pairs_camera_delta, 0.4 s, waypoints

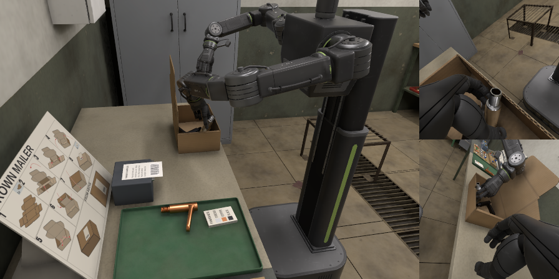R -7 -302 1380, -2 87 50, -34 47 -82, 32, tips 12 17 104, 18 62 105, 4 61 105, -11 62 102, -24 63 92. L -8 -59 1168, 23 94 24, -10 27 -96, 46, tips 12 -10 104, 20 -69 105, 5 -69 105, -8 -34 55, -18 -33 50. Base. Camera 1398, 2 -86 -51

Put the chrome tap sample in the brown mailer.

R: position x=+0 y=+0 z=+0 rotation rx=+0.0 ry=+0.0 rz=+0.1 grip=-1 thumb thumb_x=+0 thumb_y=+1 thumb_z=+0 index index_x=-1 index_y=-1 index_z=-1 middle middle_x=+0 middle_y=+0 middle_z=+0 little little_x=+0 little_y=+0 little_z=+0 | L: position x=+0 y=+0 z=+0 rotation rx=+0.1 ry=-0.1 rz=+0.1 grip=-13 thumb thumb_x=+0 thumb_y=-7 thumb_z=+0 index index_x=+0 index_y=+7 index_z=+0 middle middle_x=+0 middle_y=+7 middle_z=+0 ring ring_x=+0 ring_y=+0 ring_z=+0 little little_x=+0 little_y=+0 little_z=-1 | base forward=+0 left=+0 turn_left=+0.0
